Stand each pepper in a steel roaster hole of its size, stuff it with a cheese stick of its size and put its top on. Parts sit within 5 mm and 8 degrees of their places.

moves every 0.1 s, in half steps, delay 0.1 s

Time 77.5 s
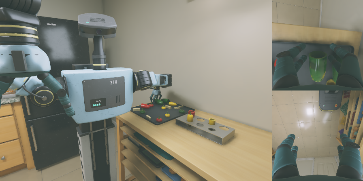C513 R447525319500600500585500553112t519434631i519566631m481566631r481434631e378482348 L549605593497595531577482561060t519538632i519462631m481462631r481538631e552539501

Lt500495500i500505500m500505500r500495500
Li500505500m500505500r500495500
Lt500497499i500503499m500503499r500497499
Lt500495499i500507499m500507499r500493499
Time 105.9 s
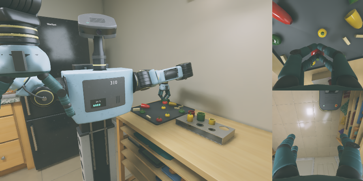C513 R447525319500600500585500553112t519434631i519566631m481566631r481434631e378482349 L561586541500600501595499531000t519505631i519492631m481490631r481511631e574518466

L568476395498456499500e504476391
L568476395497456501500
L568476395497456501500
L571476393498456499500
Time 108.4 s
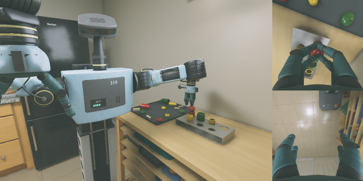C513 R447525319500600500585500553112t519434631i519566631m481566631r481434631e377482349 L595580492500600500560500580000t519505631i519492631m481490631r481511631e569513421

L497508501
L499516502
L499524502
L499524502
L497522501
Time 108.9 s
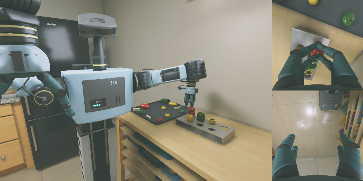C513 R447525319500600500585500553112t519434631i519566631m481566631r481434631e377482349 L595583492500600500560500580000t519505631i519492631m481490631r481511631e570514421

L497518501
Lt500502500i500500499m500502499r500497499
Lt500508500i500494500m500497499r500503499
Lt500512500i500490500m500493500r500506500
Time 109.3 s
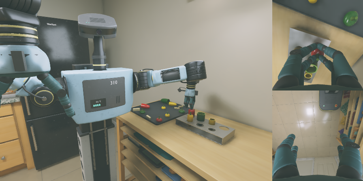C513 R447525319500600500585500553112t519434631i519566631m481566631r481434631e377482349 L595586492500600500560500580000t519506631i519492631m481490631r481511631e570515422

Lm500493500r500507500
hold
Li500498500r500502500
Lm500499500
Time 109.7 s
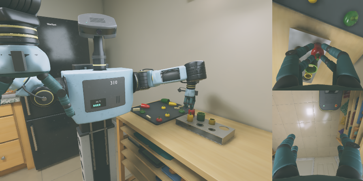C513 R447525319500600500585500553112t519434631i519566631m481566631r481434631e377482349 L595586492500600500560500580018t519517631i519483631m481483631r481517631e570515422

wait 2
L497488501
L497476501t500501500i500499500m500499500r500501500
L490470505
L477470511500502500500
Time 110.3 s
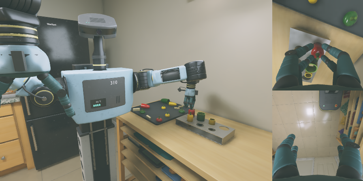C513 R447525319500600500585500553112t519434631i519566631m481566631r481434631e377482349 L595585492500600500560500580019t519518631i519483631m481482631r481517631e570515422

L453478526500508500500
L429488539500514500500
L406500552500526500500e511496529
L390508561500536500500
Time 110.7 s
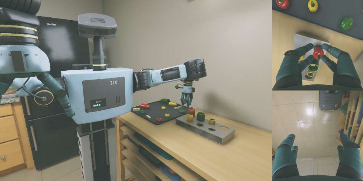C513 R447525318500600500585500553112t519434631i519566631m481566631r481434631e377482349 L589581495500600500563500578021t519519631i519482631m481482631r481518631e570512423

L382512567500546500500
L379516568499552502500
L379518568499554502500
L376518569501554503500
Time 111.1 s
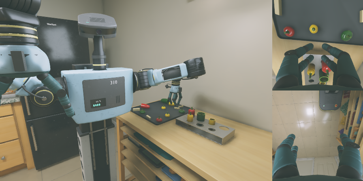C513 R447525319500600500585500553112t519434631i519566631m481566631r481434631e377482349 L570582506501600500580500560021t519519631i519482631m481482631r481518631e573511432

L376518569502554501500
L376518569502554501500
L377518567500556500500
L377518567502556501500
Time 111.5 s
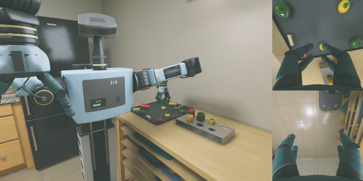C513 R447525319500600500585500553112t519434631i519566631m481566631r481434631e377482348 L549586518501600500595500532021t519519631i519482631m481482631r481518631e575512449

L378518566502554501500
L380518564502550501500
L391516558501540503500
L405514549501528503500
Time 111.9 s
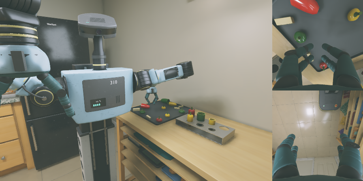C513 R447525319500600500585500553112t519434631i519566631m481566631r481434631e378482348 L529589529501600500600499501021t519519631i519482631m481482631r481518631e573518470

L426510536
L449506525502506501500
L472504514
hold
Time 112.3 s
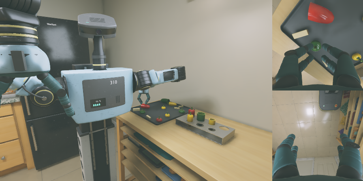C513 R447525319500600500585500553112t519434631i519566631m481566631r481434631e378482348 L515591536500600499599500488021t519519631i519482631m481482631r481518631e568525483

hold
L498498499500500500500
hold
hold
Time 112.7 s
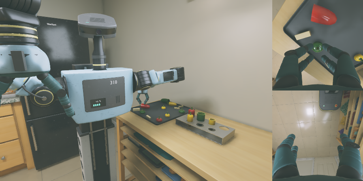C513 R447525319500600500585500553112t519434631i519566631m481566631r481434631e378482348 L513591537500600500599500488021t519519631i519482631m481482631r481518631e568526484

L500510500
L500520500
L499538497
L497548497
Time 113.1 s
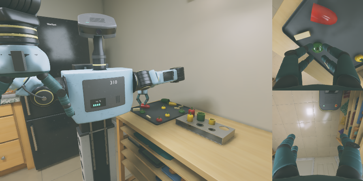C513 R447525319500600500585500553112t519434631i519566631m481566631r481434631e378482348 L513593537500600500599500488021t519519631i519482631m481482631r481518631e567526484

L497552497
L499546497
L500536500
L500524500
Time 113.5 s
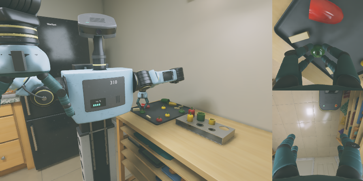C513 R447525319500600500585500553112t519434631i519566631m481566631r481434631e378482348 L513602536500600500599500488021t519519631i519482631m481482631r481518631e567527486

L498514499
hold
hold
Lt500496500i500504500m500506500r500495500
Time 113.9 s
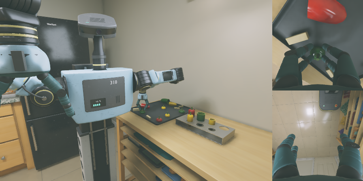C513 R447525319500600500585500553112t519434631i519566631m481566631r481434631e378482348 L513604536500600500599500488021t519519631i519482631m481482631r481518631e566528486

hold
Lt500496500i500504500r500495500
Lt500496500i500504500m500506500r500495500
Lt500496500i500504500m500506500r500495500
Lt500496500i500504500m500506500r500495500
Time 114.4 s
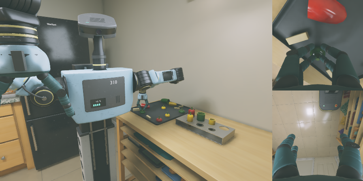C513 R447525319500600500585500553112t519434631i519566631m481566631r481434631e378482348 L513604536500600500599500488012t519514631i519486631m481488631r481513631e566528486

Lt500496500i500504500m500501499r500500499
Lt500496500i500504500m500500499r500500499
Lt500496500i500504500
Lt500496500i500504500r500499500
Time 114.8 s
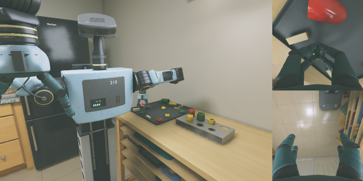C513 R447525319500600500585500553112t519434631i519566631m481566631r481434631e378482348 L513604536500600500599500488002t519509631i519490631m481489632r481512631e566528486

Lt500496500i500504500r500499500
Lt500499499i500503499m500505498r500496499
Lt500497498i500505497m500508497r500493497
Lt500499499i500504498m500506498r500495498
Lt500497499i500505498m500506498r500494498
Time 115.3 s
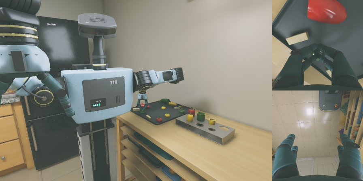C513 R447525319500600500585500553112t519434631i519566631m481566631r481434631e378482348 L513604536500600500599500488000t519506631i519493631m481490631r481512631e566528486

hold
Lm500506498
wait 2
L501500498
Li500504498
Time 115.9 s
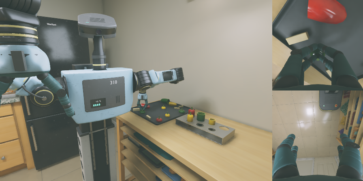C513 R447525319500600500585500553112t519434631i519566631m481566631r481434631e378482348 L513604536500600500599500488000t519506631i519493631m481491631r481511631e566528486

hold
L498500499
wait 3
L498488499
L500474500
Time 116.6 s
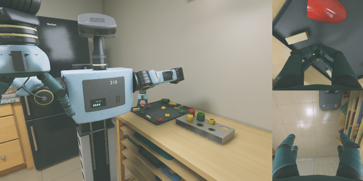C513 R447525319500600500585500553112t519434631i519566631m481566631r481434631e378482348 L513604536500600500599500488000t519506631i519493631m481491631r481511631e567528486

L505450498
L513432492t500498499
L533422478500496500500
L555422464500492500500
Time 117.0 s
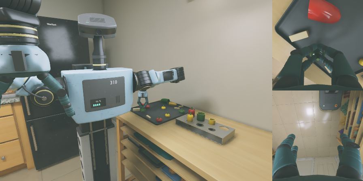C513 R447525319500600500585500553112t519434631i519566631m481566631r481434631e378482348 L514597536500600500599500488000t519506631i519493631m481491631r481511631e568526484

L581434450498486499500i500503498
L599450439498484499500e530450388
L611466430498480499500e525456373
L614476427498480499500
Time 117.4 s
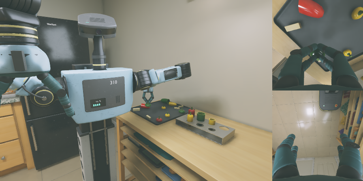C513 R447525319500600500585500553112t519434631i519566631m481566631r481434631e378482348 L526586528500600501600500494000t519506631i519493630m481491631r481511631e573518469

L617480426498478499500
L616482428498478499500i500504499
L616482428498478499500
L616482428498480499500
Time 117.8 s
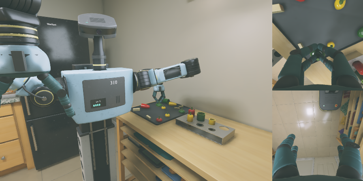C513 R447525318500600500585500553112t519434631i519566631m481566631r481434631e378482349 L546582516500600501600500507000t519506631i519493630m481491631r481511631e575512447

L615482425499480497500
L617482426499480497500
L617482426499478497500e475510419
L616482428498478499500
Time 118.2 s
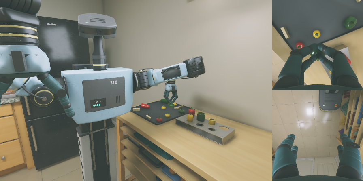C513 R447525318500600500585500553112t519434631i519566631m481566631r481434631e377482349 L566579503500600501598500519000t519506631i519493631m481491631r481511631e571510428

L616482428498478499500
L616484428499480497500
L614486427499482497500
L609490430499484497500
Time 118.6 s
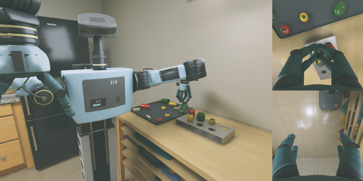C513 R447525318500600500585500553112t519434631i519566631m481566631r481434631e377482349 L586576491499600501595501531000t519506631i519493631m481491631r481511631e567512418

L597498440
L578506453499494497500
L553516470499496497500
L529520483
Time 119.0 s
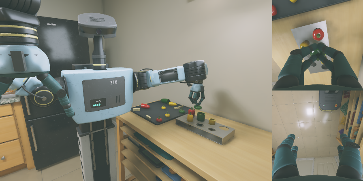C513 R447525318500600500585500553112t519434631i519566631m481566631r481434631e377482349 L603575480499600501593500538000t519506631i519493631m481491631r481511631e566514414

L511516493
hold
hold
Li500503498
